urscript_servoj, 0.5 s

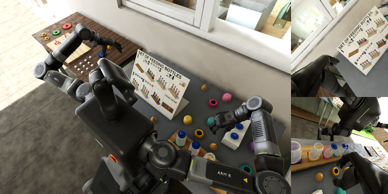R joints 90 69 -86 99 126 -99 -98, 349 -320 170, -1 0 -100, -66 75 1, 37, tips 15 21 125, 24 73 125, 7 73 125, -10 40 66, -22 39 59. L joints 100 103 -70 118 103 -77 -2, 330 433 293, 0 -1 -100, -94 34 0, 96, tips 15 12 123, 21 -106 124, 4 -106 125, -13 -107 122, -28 -104 102. Torso joints 277. Base. Camera -105 -338 974, 38 45 -81, 67 -74 -10
servoj([1.5720, 1.2106, -1.4966, 1.7322, 2.2033, -1.7201, -1.7140]) # right
rq_move(157) # right
set_thumb([0.015, 0.021, 0.125]) # right
set_index([0.024, 0.073, 0.125]) # right
set_middle([0.007, 0.073, 0.125]) # right
set_ring([-0.010, 0.040, 0.066]) # right
set_little([-0.022, 0.039, 0.059]) # right
servoj([1.7488, 1.8017, -1.2289, 2.0663, 1.8061, -1.3405, -0.0368]) # left
rq_move(0) # left
set_thumb([0.015, 0.012, 0.123]) # left
set_index([0.021, -0.106, 0.124]) # left
set_middle([0.004, -0.106, 0.125]) # left
set_ring([-0.013, -0.107, 0.122]) # left
set_little([-0.028, -0.104, 0.102]) # left
set_torso([0.277])
set_base([0.000, 0.000, 0.0000])

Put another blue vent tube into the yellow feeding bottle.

servoj([1.5367, 0.9571, -1.5105, 1.0644, 2.1538, -1.7171, -1.8178]) # right
rq_move(158) # right
set_little([-0.022, 0.039, 0.060]) # right
servoj([1.7463, 1.8028, -1.2333, 2.0670, 1.8045, -1.3358, -0.0380]) # left
set_torso([0.278])
set_base([0.000, 0.000, 0.0001])
